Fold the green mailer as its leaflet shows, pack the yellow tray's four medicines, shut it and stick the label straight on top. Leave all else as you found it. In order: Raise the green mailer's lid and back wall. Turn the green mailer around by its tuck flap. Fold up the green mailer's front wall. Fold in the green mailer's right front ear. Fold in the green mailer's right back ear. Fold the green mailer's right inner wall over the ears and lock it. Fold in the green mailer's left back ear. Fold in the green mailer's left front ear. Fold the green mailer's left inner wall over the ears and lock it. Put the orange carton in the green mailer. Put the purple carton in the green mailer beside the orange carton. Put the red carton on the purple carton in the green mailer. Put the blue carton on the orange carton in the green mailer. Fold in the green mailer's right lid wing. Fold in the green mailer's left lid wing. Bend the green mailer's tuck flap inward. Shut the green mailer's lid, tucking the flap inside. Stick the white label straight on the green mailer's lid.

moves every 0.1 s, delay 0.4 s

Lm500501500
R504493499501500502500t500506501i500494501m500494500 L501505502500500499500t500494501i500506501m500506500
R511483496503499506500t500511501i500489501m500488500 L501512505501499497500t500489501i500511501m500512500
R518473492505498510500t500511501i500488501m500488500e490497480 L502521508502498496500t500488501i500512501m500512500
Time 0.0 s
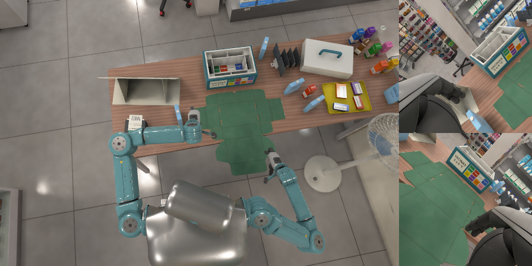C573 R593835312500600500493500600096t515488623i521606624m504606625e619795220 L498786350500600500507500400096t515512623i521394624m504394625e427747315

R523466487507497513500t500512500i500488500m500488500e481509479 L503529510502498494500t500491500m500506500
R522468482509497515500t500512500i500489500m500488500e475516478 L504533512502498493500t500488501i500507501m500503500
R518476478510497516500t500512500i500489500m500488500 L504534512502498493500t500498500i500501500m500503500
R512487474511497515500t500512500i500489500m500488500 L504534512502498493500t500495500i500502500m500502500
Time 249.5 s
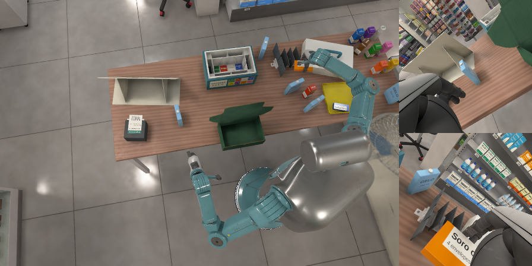C573 R648814444507599490510509599059t514513624i520590628m504585625e705784392 L497824308498600508536508407096t515512623i521394624m504394625e524819226

R484486478497482502500
R486486476497482502500
R486486474498481502500t501508500m500492499
R486486472498481502500
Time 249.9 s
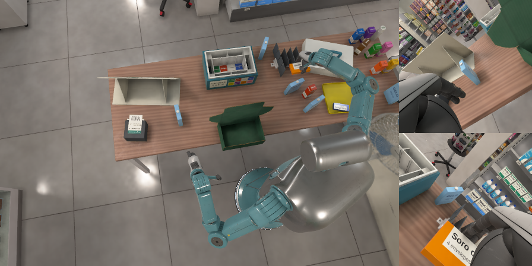C573 R640807437508599489482512598059t514513624i520590628m504585625e704783393 L497824308498600508536508407096t515512623i521394624m504394625e524819226

R486487470498482502500
R487489468498482502500
R487490467498481503500
R487491465498481503500
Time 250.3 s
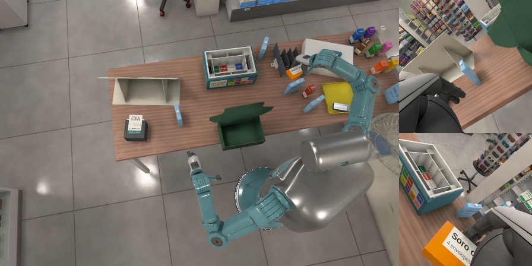C573 R633801427508599488456514589059t515513624i520590628m504585625e704781393 L497824308498600508536508407096t515512623i521394624m504394625e524819226

R487492463498482502500
R486494460498482502500
R485496459498481503500
R483499457499481503500
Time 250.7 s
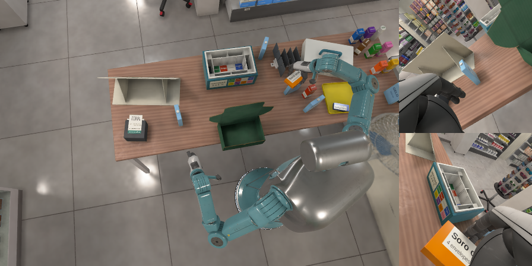C573 R627796413508599488433514573059t516513625i520590628m504585625e703781394 L497824308498600508536508407096t515512623i521394624m504394625e524819226

R481502456499482503500
R478507455499482503500
R475511455499482503500
R472516457500483502500
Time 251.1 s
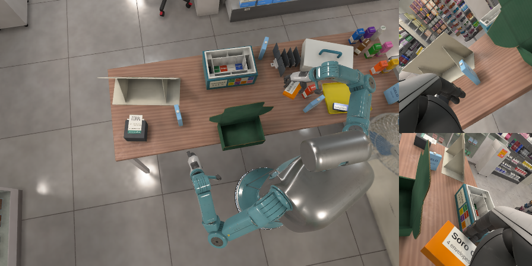C573 R621794396508599489415513551059t516513625i520590628m504585625e700781395 L497824308498600508536508407096t515512623i521394624m504394625e524819226

R469519460501484502500t498508499
R466523464501486503500
R464526469501488503500
R463529474501489503500
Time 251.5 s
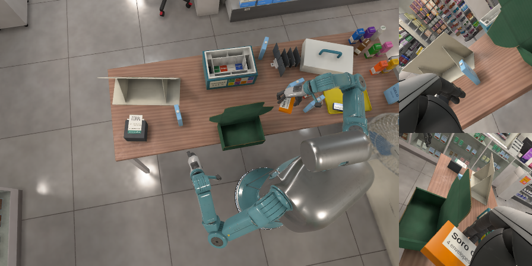C573 R612797377507599490404509526059t516513625i520590628m504585625e689786398 L497824308498600508536508407096t515512623i521394624m504394625e524819226

R461531478501490502500
R460532482501492502500
R459533486502493502500
R459534491502494502500
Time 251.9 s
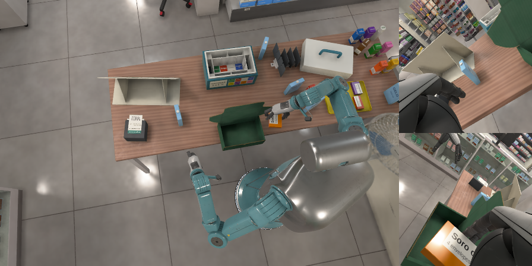C573 R597806362505600493400506506059t515513624i520590628m504585625e672794398 L497824308498600508536508407096t515512623i521394624m504394625e524819226

R458535494502496503500
R458536497502496503500
R459535498502496502500
R464530499502497502500
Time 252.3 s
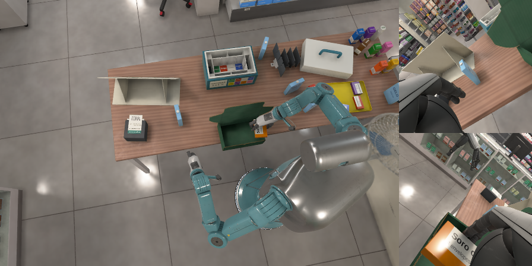C573 R580820354504600496400504492059t515513624i520590628m504585625e658802393 L497824308498600508536508407096t515512623i521394624m504394625e524819226

R472524500501498502500
R484518506
R493514512
R497516517
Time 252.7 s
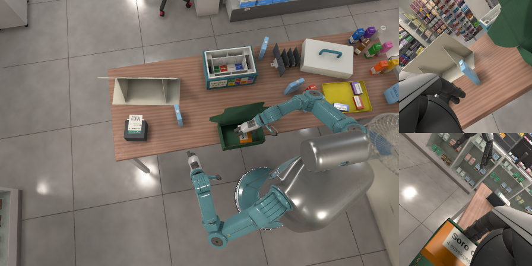C573 R563835352502600499401501485059t515513624i520590628m504585625e648809387 L497824308498600508536508407096t515512623i521394624m504394625e524819226

R497521518
R498525513
R499527506
R500529502e504508496
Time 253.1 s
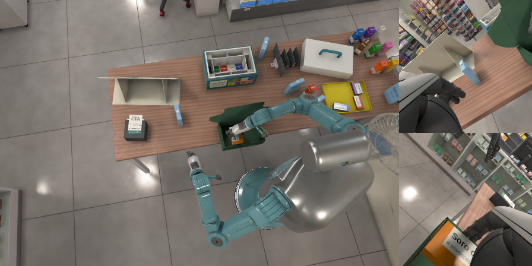C573 R555843354500600500401500483059t515513624i520590628m504585625e644811384 L497824308498600508536508407096t515512623i521394624m504394625e524819226

R500529501
R500528500
R500525499
R500519500
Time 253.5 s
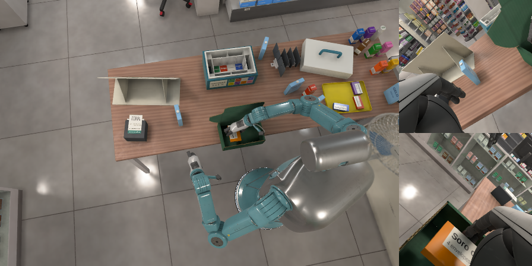C573 R554853359500600499401500484059t515513624i520590628m504585625e646814383 L497824308498600508536508407096t515512623i521394624m504394625e524819226

R500512501t500508499
R500507500
R501505500
R500503500
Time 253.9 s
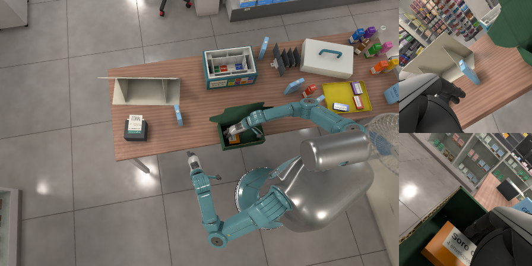C573 R554865359500600499401500484059t515513624i520590628m504585625e648818380 L497824308498600508536508407096t515512623i521394624m504394625e524819226

hold
hold
hold
R501502500t500504500i500502500m500496500
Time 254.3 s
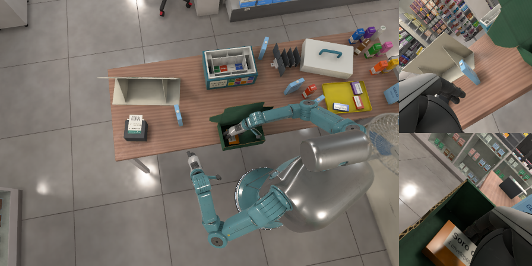C573 R554869359500600500401500484059t515513624i520590628m504585625e648819379 L497824308498600508536508407096t515512623i521394624m504394625e524819226

Rt500499500i500501500m500499500
Rm500501500
Rt500499500i500501500m500502500
Rt500498500m500502500
Rt500497500m500503500
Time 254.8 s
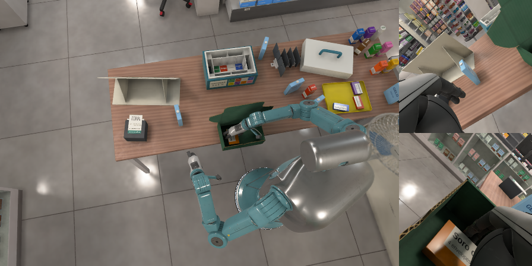C573 R553869359499600500401499484060t515513624i520591628m504585625e648819379 L497824308498600508536508407096t515512623i521394624m504394625e524819226

Rt500489500i500506499m500509500
Rt500488500i501511497
Ri501515496
Ri501513496
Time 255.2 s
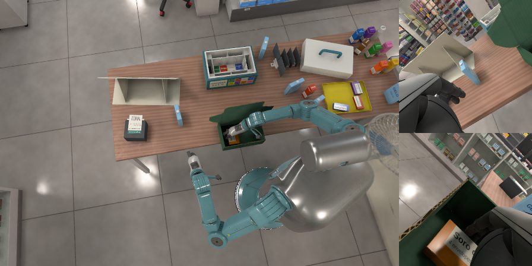C573 R554869359500600500401500484064t515511624i520592628m504587625e648819379 L497824308498600508536508407096t515512623i521394624m504394625e524819226

Rt501498500i500506498
Rm500501500
hold
hold
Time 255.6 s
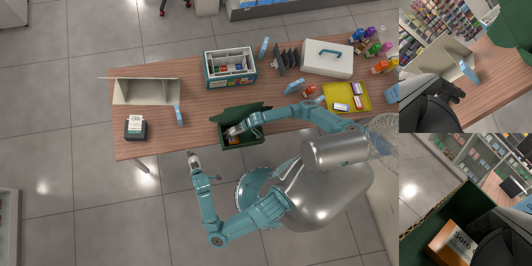C573 R554870359500600500401500484085t515499624i521602625m504595625e648819379 L497824308498600508536508407096t515512623i521394624m504394625e524819226

R500498500
R500494500i500498501
R500486500i500497501
R500476500i500496501
R500469500i500496501
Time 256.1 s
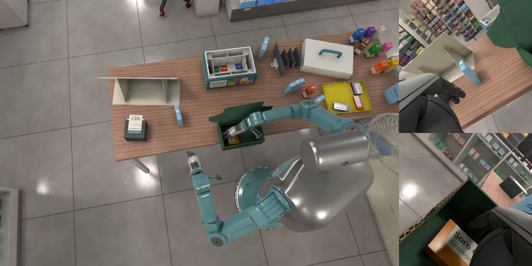C573 R554869359500600500401500484088t515498624i521606624m504596625e648819379 L497824308498600508536508407096t515512623i521394624m504394625e524819226

R500465500
R500464497i500500499
R501464492i500499498
R502469487
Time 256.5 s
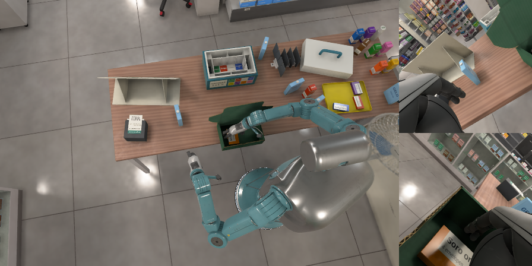C573 R554862359500600500401500484085t515498624i521600626m504596625e648817380 L497824308498600508536508407096t515512623i521394624m504394625e524819226

R503477485
R502486488
R501494495i500501500
R500498499
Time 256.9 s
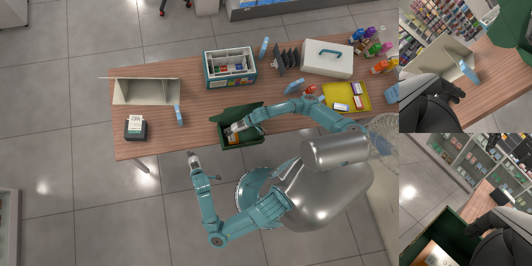C573 R554847357500600500401500484083t515498624i521595627m504596625e646812384 L497824308498600508536508407096t515512623i521394624m504394625e524819226

R500500500
hold
hold
R494490500500501500500t500504500i500496500m500497500
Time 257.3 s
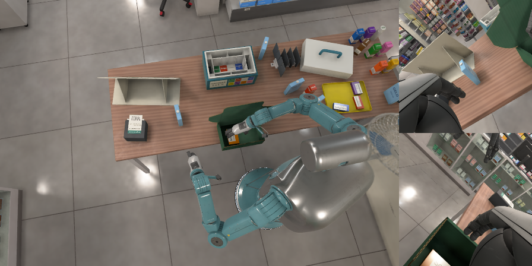C573 R555842353500600500401500484084t515498624i521596625m504596625e644811384 L497824308498600508536508407096t515512623i521394624m504394625e524819226

R488477499501503501500t500506500i500494500m500495500
R481464498501505501500i500494500m500495500e476480501
R477457498501506501500t500505500i500494500m500495500e472475500
R476453499500507502500t499504500m500495500e470473497
R476452500500507502500t500505500i500496500m500498500
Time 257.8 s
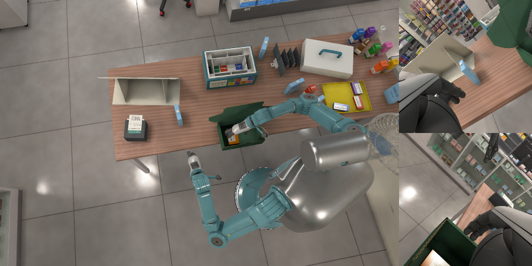C573 R554840353500600500401500484082t516498624i521595625m504596625e643810384 L497824308498600508536508407096t515512623i521394624m504394625e524819226

R479451504501508502500t500515500i500490500m500495500
R482451509501510502500t500501500i501500500m500498500
R488451515500512503500m500499500
R494453522500514503500i500505500
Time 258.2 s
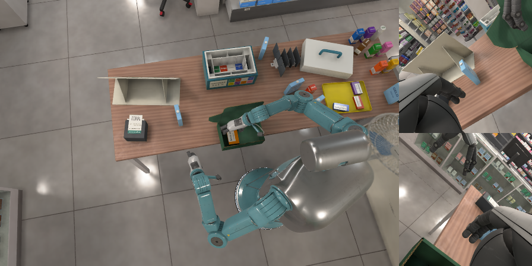C573 R545823352498600501400498493068t515505624i521588625m504589625e631801384 L497824308498600508536508407096t515512623i521394624m504394625e524819226

R502458530500516503500
R510464535499517503500
R519473540499518502500e519480518
R526481542499518502500e527479523
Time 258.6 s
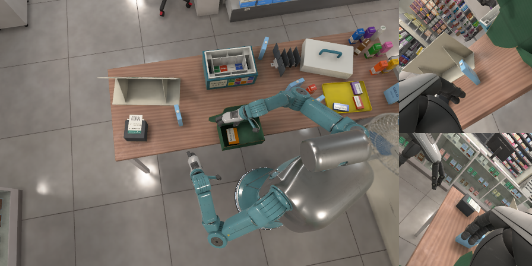C573 R537802356495600502400495507060t515510624i521585625m504586625e622788382 L497824308498600508536508407096t515512623i521394624m504394625e524819226

R530488543499517502500e535481525
R533494542499516501500e536489522
R535497540498516501500
R537501539498516501500
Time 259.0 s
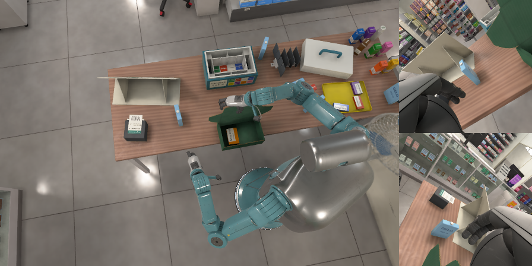C573 R541786370492600502405491531064t515507624i521587625m504586625e625779387 L497824308498600508536508407096t515512623i521394624m504394625e524819226

R538504538499515500500
R539507536499515500500
R539508535498515500500
R540509534498514500500
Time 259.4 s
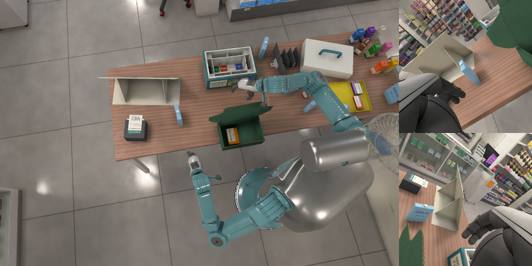C573 R555783388490599502416490554064t515507624i521587625m504586625e640774396 L497824308498600508536508407096t515512623i521394624m504394625e524819226

R541510533499514500500e539505505
R542512532499514500500
R542513530498514500500
R542513529498514500500
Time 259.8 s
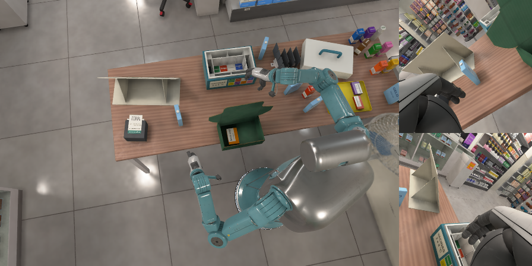C573 R572785404489599502431491571064t515507624i521587625m504586625e655778400 L497824308498600508536508407096t515512623i521394624m504394625e524819226

R543514528499514500500
R543515528499515500500
R544516527498515499500
R544516526498514499500
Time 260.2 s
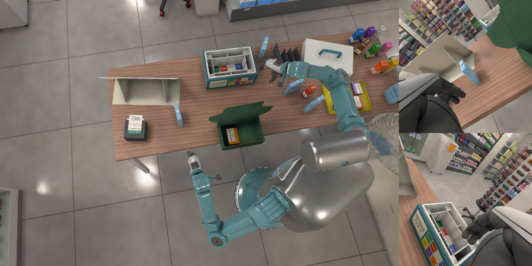C573 R589790417489599502447492584064t515507624i521587625m504586625e672780401 L497824308498600508536508407096t515512623i521394624m504394625e524819226

R544516524499514500500e536498490
R545517523499515500500e536496488
R546518521499515499500
R546518521499515499500
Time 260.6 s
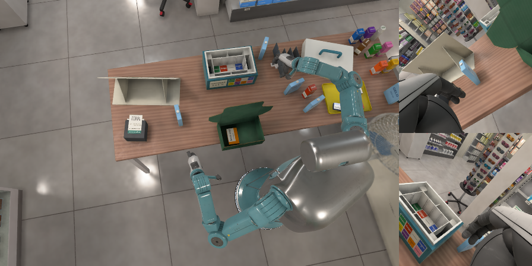C573 R608796429489599502466494594064t515507624i521587625m504586625e687783399 L497824308498600508536508407096t515512623i521394624m504394625e524819226

R546518520498515500500
R546518519498515500500
R547518517499516499500
R548519515499516499500
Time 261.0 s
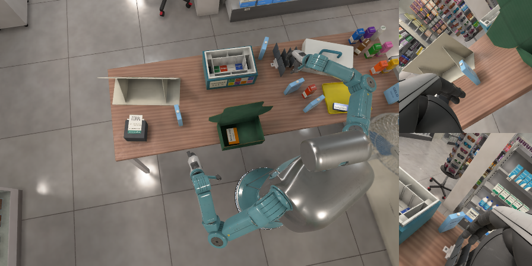C573 R628804439490599503487496599064t515507624i521587625m504586625e702782394 L497824308498600508536508407096t515512623i521394624m504394625e524819226

R548519513499516499500
R549519511499516499500
R549519511499517499500
R549519510498517500500
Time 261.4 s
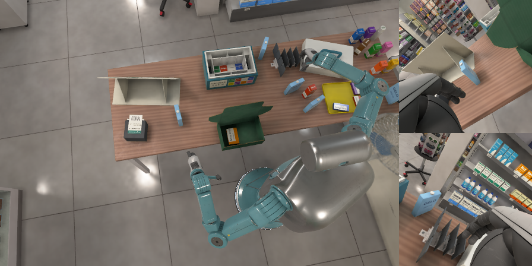C573 R648812446491600502510499600064t515507624i521587625m504586625e714779387 L497824308498600508536508407096t515512623i521394624m504394625e524819226

R549519508499517500500
R549519505499517499500
R549519502499518499500
R549518500499519499500
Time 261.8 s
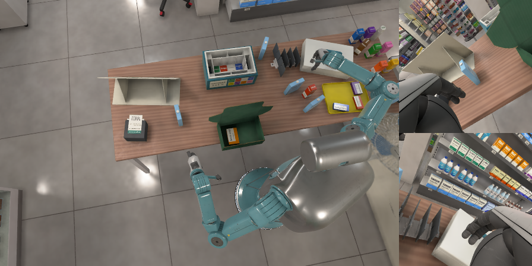C573 R669820451492600503533500594064t515507624i521587625m504586625e722774381 L497824308498600508536508407096t515512623i521394624m504394625e524819226

R549518498499518498500
R549518497498518498500
R548517495498519499500
R547517492499519499500
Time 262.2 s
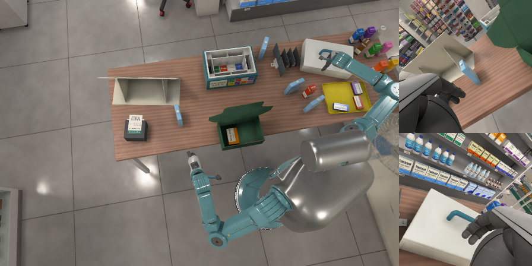C573 R690828454493600502556502583064t515507624i521587625m504586625e727769377 L497824308498600508536508407096t515512623i521394624m504394625e524819226

R546515489500518499500
R545515486499518498500
R544514483499518498500
R542513481499518498500
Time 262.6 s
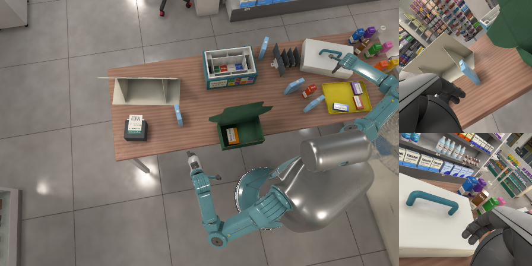C573 R711836452495600501577503564064t515507624i521587625m504586625e729766374 L497824308498600508536508407096t515512623i521394624m504394625e524819226

R542512481499518499500
R541512482499518499500
R535511485499515499500
R526508488499511499500
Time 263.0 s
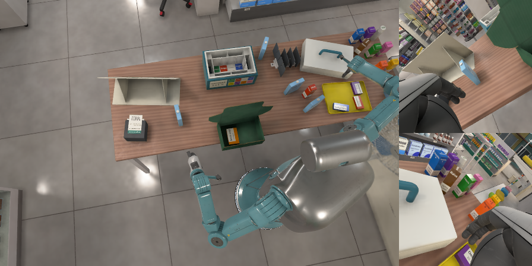C573 R730842446498600501591502541064t515507624i521587625m504586625e730763372 L497824308498600508536508407096t515512623i521394624m504394625e524819226

R514504493499506499500
hold
hold
hold
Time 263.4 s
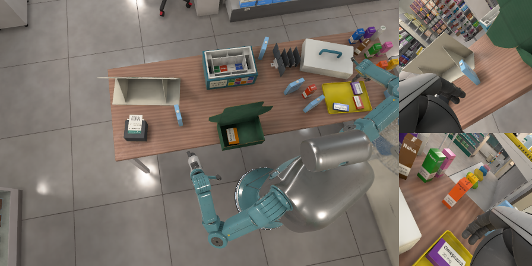C573 R747847439499600501599501517064t515507624i521587625m504586625e731762371 L497824308498600508536508407096t515512623i521394624m504394625e524819226

R502507500
R505514500
R507521501
R508525501
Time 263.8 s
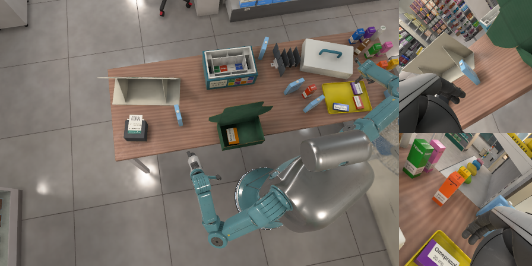C573 R751848437500600500599500512064t515507624i521587625m504586625e731762371 L497824308498600508536508407096t515512623i521394624m504394625e524819226

R506525500
R503523499
R501519500
R500516500
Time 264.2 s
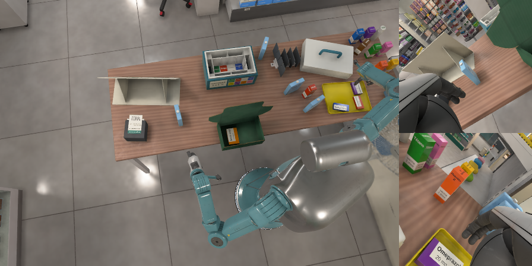C573 R753855437500600500599500512064t515507624i521587625m504586625e730765373 L497824308498600508536508407096t515512623i521394624m504394625e524819226

R500512500
R500510500
R500507500
R500505500
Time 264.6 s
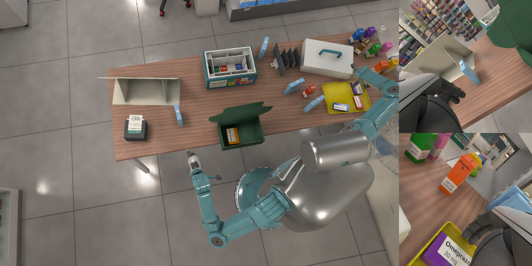C573 R754864437500600500599500512064t515507624i521587625m504586625e728772375 L497824308498600508536508407096t515512623i521394624m504394625e524819226

hold
hold
hold
Rt500506500i500495500m500495500
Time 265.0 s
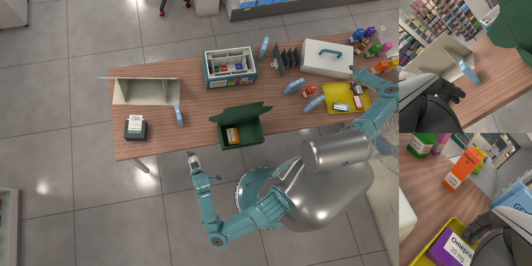C573 R754868437500600500599500512064t515507624i521587625m504586625e727775376 L497824308498600508536508407096t515512623i521394624m504394625e524819226

hold
Rt500506500i500495500m500495500
Rt500505500i500495500m500495500
Rt500504500i500495500m500495500
Rt500504500i500495500m500495500
Rt500504500i500495500m500495500
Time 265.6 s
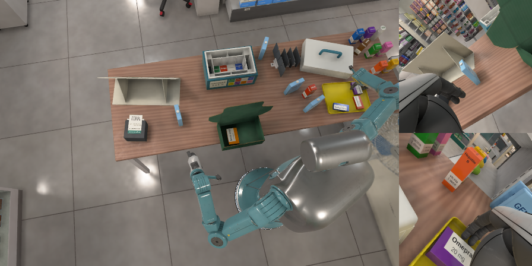C573 R754868437500600500599500512057t515511624i521583625m504583625e727775376 L497824308498600508536508407096t515512623i521394624m504394625e524819226

Rt500499500i501500500m500499500
Rt500504500i500498500
Rt500509499i500496499m500499499
Rt501512498i500494499m500497499
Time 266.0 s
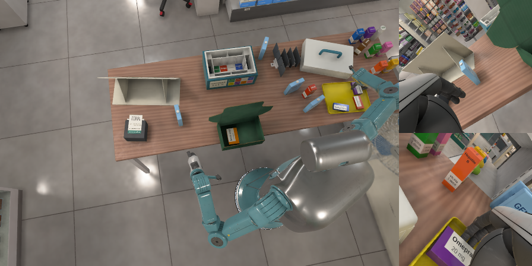C573 R754868437500600500599500512047t515515624i521577625m504577625e727775376 L497824308498600508536508407096t515512623i521394624m504394625e524819226

hold
Ri500493499m500495499
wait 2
R500497500t500510499
R500492500
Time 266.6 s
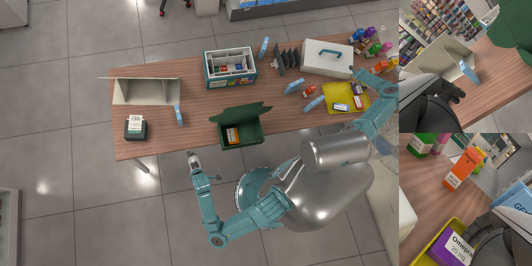C573 R754868437500600500599500512045t515517624i521577625m504577625e727775376 L497824308498600508536508407096t515512623i521394624m504394625e524819226

R500483500
R500476500
R500470500
R499469500
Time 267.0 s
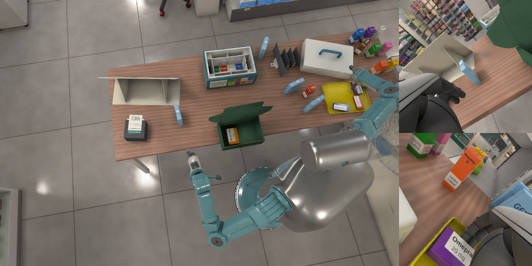C573 R754867437500600500599500512044t515517624i521576625m504576625e727775376 L497824308498600508536508407096t515512623i521394624m504394625e524819226

R500473500
R500480500
R500489500
hold
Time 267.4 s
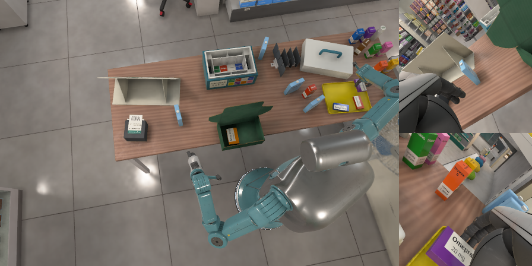C573 R754857437500600500599500512044t515517624i521576625m504576625e729768374 L497824308498600508536508407096t515512623i521394624m504394625e524819226

hold
hold
hold
R490489501498496499500
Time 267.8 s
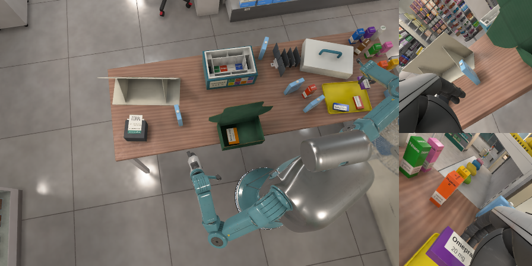C573 R754849437500600500599500512044t515517624i521576625m504576625e731762372 L497824308498600508536508407096t515512623i521394624m504394625e524819226

R479477502496491497500
R470467502494487496500e503489494
R466463503492484496500e503492494
R465461503491483496500
R465462502491483497500
R465465501491484497500
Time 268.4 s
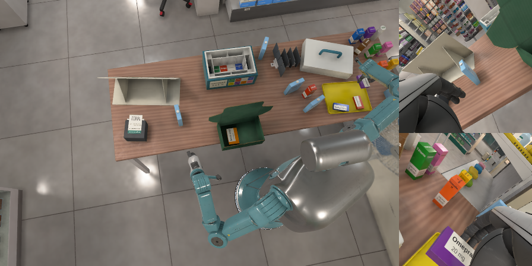C573 R750845437502600497598499518044t515517624i521576625m504576625e731760371 L497824308498600508536508407096t515512623i521394624m504394625e524819226

R467468500492484498500
R469471498491484499500
R470473496491483499500
R471476495491483500500
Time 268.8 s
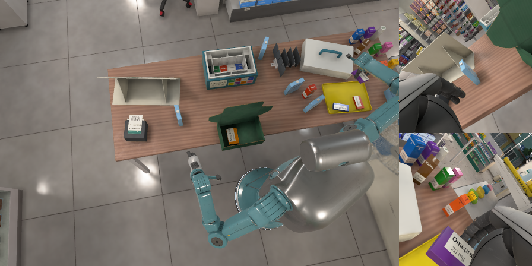C573 R735829438510599486591497541044t515517624i521576625m504576625e732757369 L497824308498600508536508407096t515512623i521394624m504394625e524819226

R472478495490484500500
R473480494490484501500
R474482492490484502500
R475484490491484502500
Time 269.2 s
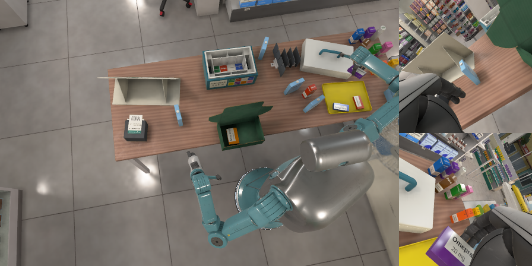C573 R722816437517596477578501562044t515517624i521576625m504576625e731757369 L497824308498600508536508407096t515512623i521394624m504394625e524819226

R475487489491484502500
R477489489491484503500
R477492488490484504500
R478494486490484504500
